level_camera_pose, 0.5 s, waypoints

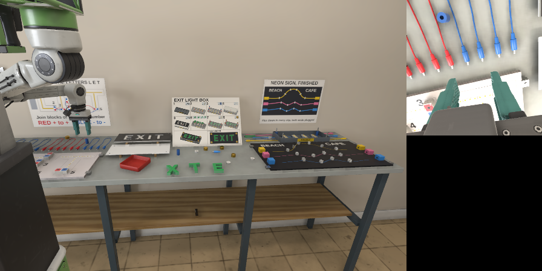R -644 429 1126, 0 100 0, 100 0 4, 50. Base. Camera 537, 1 36 93, 100 -2 0
R339607531500600500600500504050 B500500500

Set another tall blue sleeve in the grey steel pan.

B500522500
